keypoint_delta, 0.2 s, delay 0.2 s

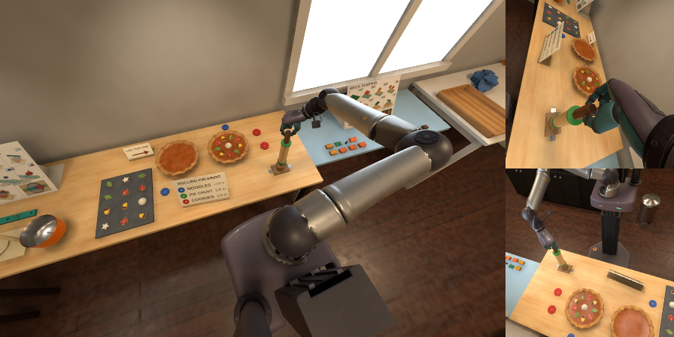R 163 668 583, 0 100 0, -97 0 23, 9, tips 11 30 124, 18 63 125, 6 45 62, -10 43 55, -22 42 51. Base. Camera 983, 0 86 51, 100 0 0

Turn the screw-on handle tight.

R500495501518499501480499499t502485500i499514500m500499505r500498504l500498502 B500500500
